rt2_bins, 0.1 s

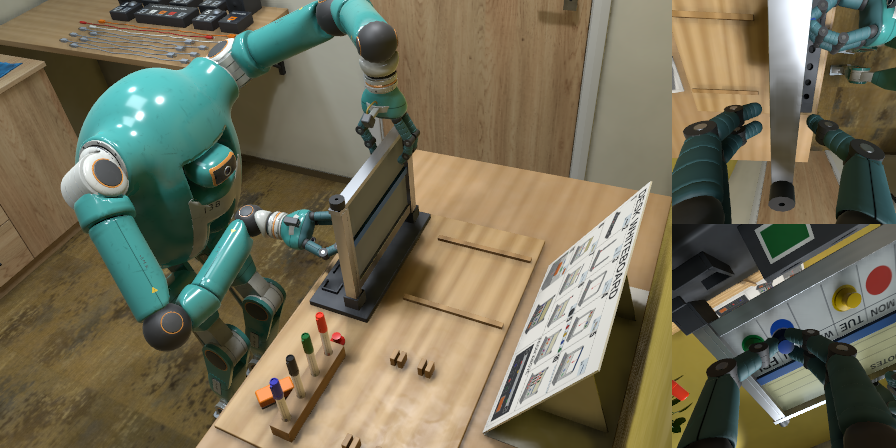R 513 -42 110, 99 11 0, -10 91 41, 6, tips 0 -13 145, 12 9 146, -12 11 147. L 564 80 259, 0 1 -100, -100 1 0, 49, tips 0 34 145, 12 -32 146, -12 -32 146. Base. Camera 1059 -836 980, -44 62 -65, 87 48 -14

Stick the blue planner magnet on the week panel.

0 128 128 128 128 128 128 255 128 128 128 128 128 128 128 128 128 128 128 130 128 128 128 155 128 128 128 128 128 128 128 128 128 128 128 128
